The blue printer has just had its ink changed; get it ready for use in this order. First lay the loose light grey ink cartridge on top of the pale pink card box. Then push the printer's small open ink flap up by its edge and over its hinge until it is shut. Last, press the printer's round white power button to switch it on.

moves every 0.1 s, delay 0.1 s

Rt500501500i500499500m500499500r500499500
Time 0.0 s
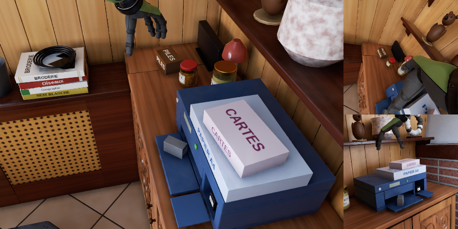C542 R480603435500600500552500586096t515488623i521606624m504606625r487607622e468489381

R501500492501499499500t500509501i500491501m500491500r500491500
R504500481502497498500t500511501i500487501m500488500r500488500
R506500471504496497500t500515501i500486501m500488500r500488500
R507502466506496496500t500513500i500488500m500488500r500488500
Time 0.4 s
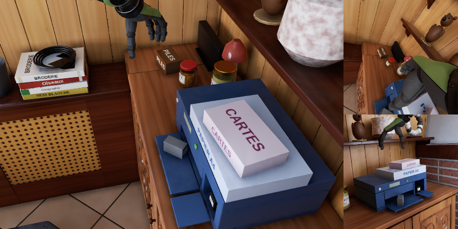C542 R482603429503600503549496587080t515499624i521593625m504595625r488595622e473493366

R507505466507496495500t500513500i500488500m500488500r500488500
R506509469508496493500t500506500i500496500m500489500r500489500
R505513474508497492500t500506500i500495500m500495500r500495500
R504516479508498491500t500503500i500498500m500499500r500497500
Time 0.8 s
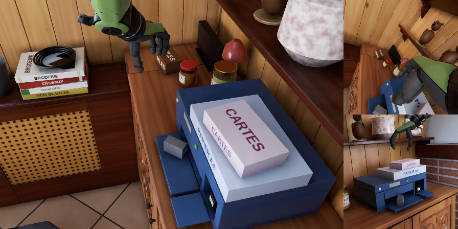C542 R486606416511598515543481588058t515510624i521584626m504583625r488583622e473515331

R504520484507499489500t500499500i500499500m500499500r500499500
R503525488506500488500t500506500i500496500m500497500
R504529494505501488500t501519498i500489499m500493499
R503534499503502488500t500507500i500496500m500498500
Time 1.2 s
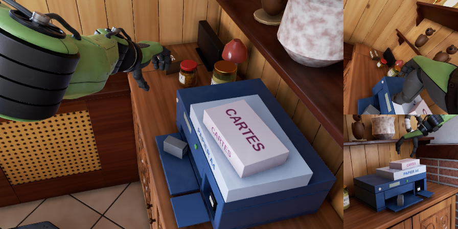C542 R488616411527593525538466586047t515517624i521578625m504580625r488582622e458551310

R503540505500503488500t500496500i500503500m500501500
R504546512497504488500
R505551517494503490500
R504554520491502493500
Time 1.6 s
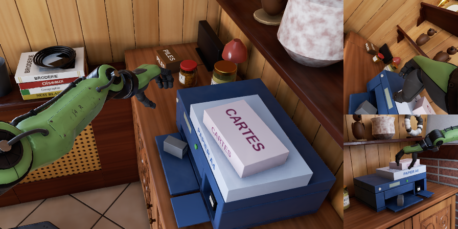C542 R491635414544588520537462585051t515514624i521581625m504581625r488582622e434586317

R504554519490502496500
R504549515491501499500t500499500
R504543509492501500500
R502536503494501502500
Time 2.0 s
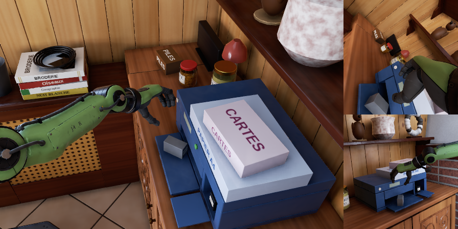C542 R493657421547588507537473589053t515513624i521581625m504581625r488582622e424600336

R501530499497502503500
R501519497
R500507498
hold
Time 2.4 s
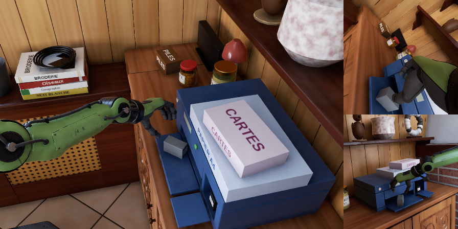C542 R493666420545589504540476589053t515513624i521581625m504581625r488582622e423602341

hold
R503509499500502501500
R507518498499503502500
R509524498499503502500
R510526499499503502500
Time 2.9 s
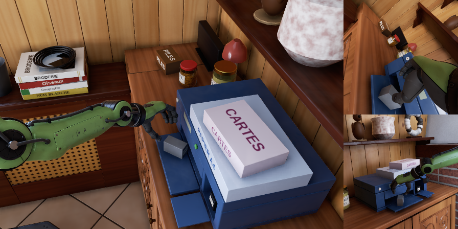C542 R495671419543590502542477588053t515513624i521581625m504581625r488582622e423602345

R509525498499503502500
R507521498498503502500
R505516498498503502500
R504512499
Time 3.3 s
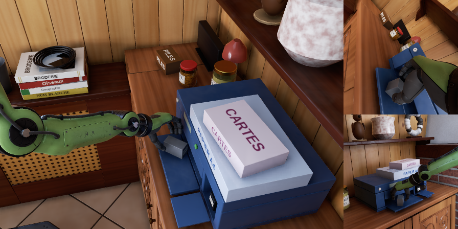C542 R498681418540592498547481586053t515513624i521581625m504581625r488582622e426603354

R502506499500501501500
hold
hold
Rt500504500i500496500m500496500r500496500
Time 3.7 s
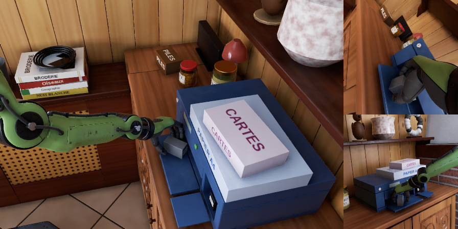C542 R499684418539592498548482586053t515513624i521581625m504581625r488582622e426602355

Rt500512500i500488500m500488500r500488500
Rt500512500i500488500m500488500r500488500
Rt500511500i500489500m500489500r500489500
R500500500t500503500m500495500
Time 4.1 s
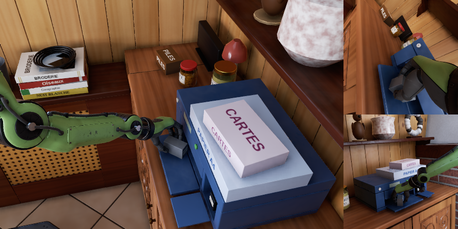C542 R499683418539592498548482586032t515522625i521569626m504570626r488570622e426602355

Rt500503499i500498499m500500499r500499500
Rt501510498i500496499m500499499r500498499
Rt501517496i500493498m500498499r500497499
Rt501517496i500492498m500496499r500497499
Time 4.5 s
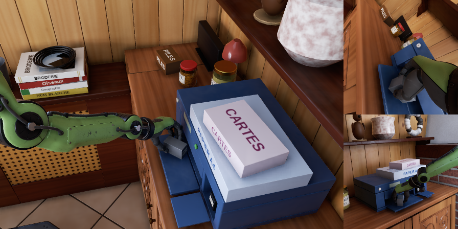C542 R499684418539592498548482586031t516523624i521569625m504569625r487569622e426602355

R500495500500498498500t501518496i500490498m500494499
R498490499501497497500
R496484498502496496500t500517496
R493480497503495496500i499490497
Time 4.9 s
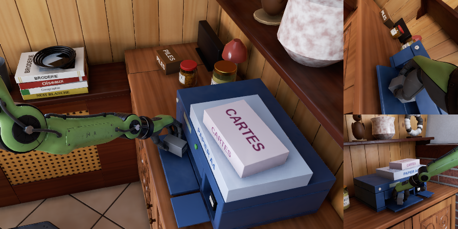C542 R498680418543590500544479587029t516524624i521568626m504568625r487569622e425603351

R492477497503495496500
R492479498503496497500
R495488499
R498496500
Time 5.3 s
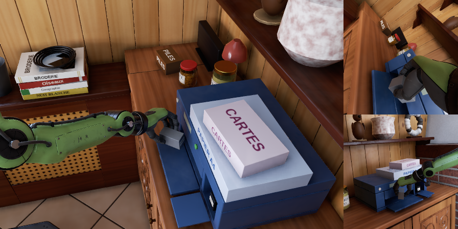C542 R496671417546588506538473588029t516524624i521568625m504568625r487569622e423602342

hold
hold
R499488493499503502500
R499475487498506505500
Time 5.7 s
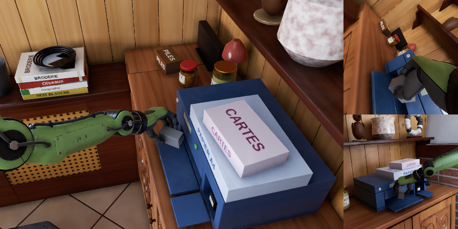C542 R495669416545589505540475588029t516524624i521568625m504568625r487569622e424601340

R500467483497508506500t499517495
R501463482496510505500
R505458482496512505500
R509456481495514503500
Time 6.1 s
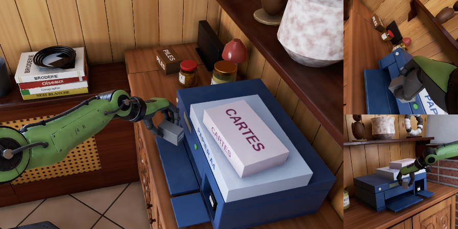C542 R496654408538592494555483582029t515523624i521568625m504568625r487569622e429595329

R514453480495517502500
R519453479495519500500
R525454479495519498500
R530457480495520496500
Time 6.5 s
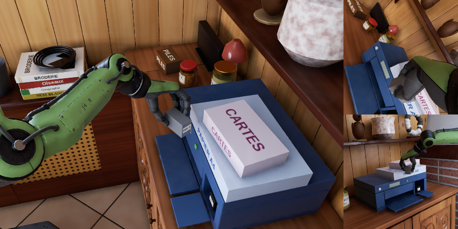C542 R504634398534591478575488566029t515523624i521568625m504568625r487569622e441586324

R536461482497520496500
R540466484498519496500
R543475486499517497500
R544483488501515498500
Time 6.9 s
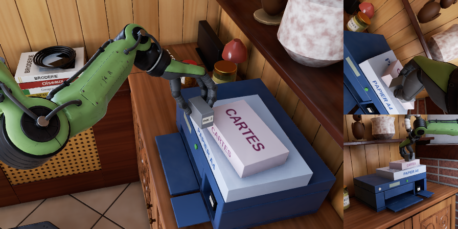C542 R520620391531589466589485542029t515523624i521568625m504568625r487569622e450580330

R542491489502513499500
R538497491503510499500t498517496m501495498
R533503494504506499500
R527507497504503499500
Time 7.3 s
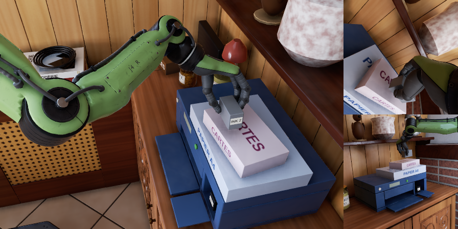C542 R537618388527590466595482527029t515523624i521567625m504568625r487569622e455579339

R519511499504501500500
R513513501503499500500
R506512501502498500500
R501510500
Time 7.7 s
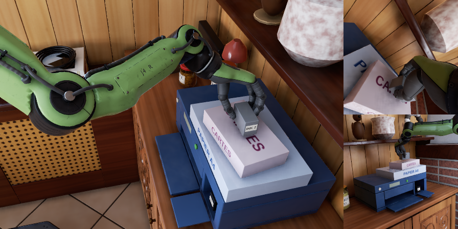C542 R543623389526592470595482526029t514523624i521567625m504568625r487569622e456580343

R499506499
R499502499500500500500t500518495i500492498
hold
R500500500
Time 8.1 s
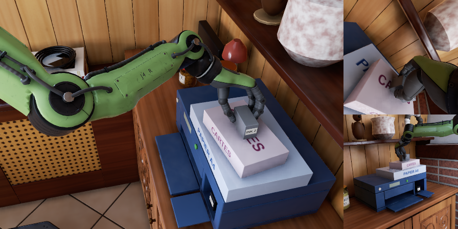C542 R543625389526592470595482526029t514523624i521567625m504568625r487569622e455580343

Rt500513497i500494499m500496499r501498500
Rt500505500i500498500m500499500r500499500
Rt500499500i500501500m500501500r500501500
Rt500498500i500502500m500502500r500502500
Rt500497500i500503500m500503500r500503500
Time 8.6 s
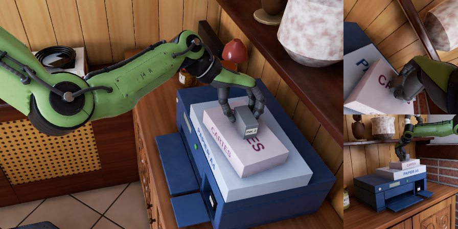C542 R543625389526592470595482526033t514521624i521569625m504570625r487571622e455580343

Rt500496500i500504500m500504500r500504500
Rt500492500i500509500m500509500r500508500
Rt501494500
hold
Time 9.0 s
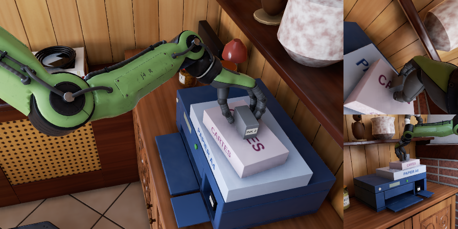C542 R543625389526592470595482526047t514515624i521577625m504578625r487578622e455580343

Rt501499500
R500499500501500499500t500498500i500503500m500503500r500503500
R499492500504500496500t500495500i500505500m500505500r500506500
R497483500507499493500i500505500
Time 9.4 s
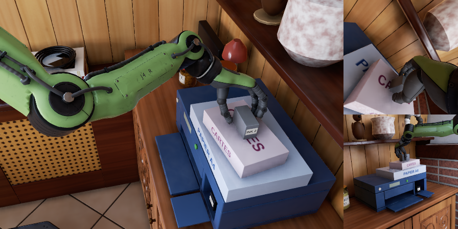C542 R543624389528592473594479526054t515512624i521581625m504582625r487582622e455579341

R491476499507495491500
R484473498504490490500
R475478499496482492500
R469488500487476494500
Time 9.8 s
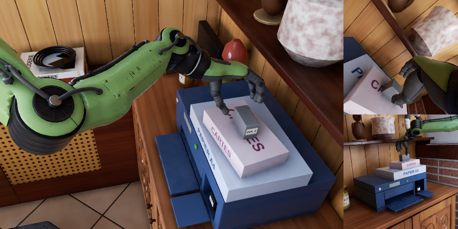C542 R537613388544588482585465539060t515509624i521584625m504584625r487585622e456570324

R467499499481473496500
R467507498477473498500
R467515497474473499500
R468520494474473499500
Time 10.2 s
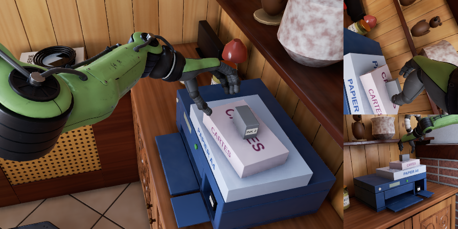C542 R524614387557578475559481578060t515509624i521584625m504584625r487585622e458557314

R470524491474473499500
R472527489475474499500
R473532487476473498500
R474536484476472498500
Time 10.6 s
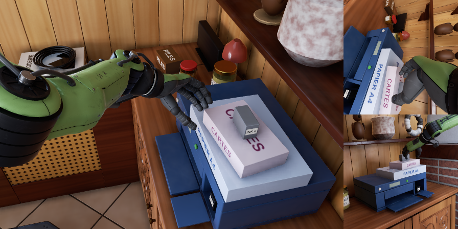C542 R512625383570566474523514596060t515509624i521584625m504584625r487585622e454556309

R475540482477471496500
R477542480478471495500
R479544478479471493500
R479545477480470492500
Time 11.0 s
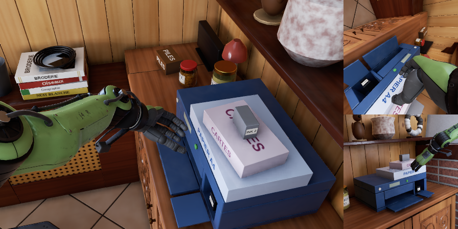C542 R503643375584553488484545588060t515509624i521584625m504584625r487585622e443566304

R479545476481471490500
R481544475483473489500
R483541477485475489500
R484536480486478489500
